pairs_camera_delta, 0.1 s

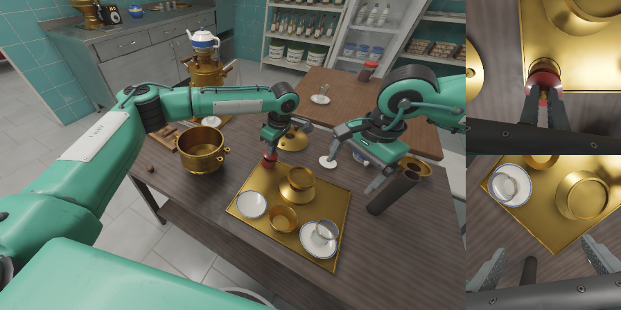R 288 41 457, 1 70 71, -43 -64 64, 102. L 139 -15 672, -1 69 73, -67 54 -51, 12. Base. Head 15 46. Camera 1278, 0 -69 -72

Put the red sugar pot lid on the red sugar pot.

R: position x=+0 y=+0 z=+0 rotation rx=+0.0 ry=+0.1 rz=-0.1 | L: position x=+1 y=+9 z=+9 rotation rx=+0.5 ry=+0.0 rz=+0.0 grip=-12 | base forward=+0 left=+0 turn_left=+0.0
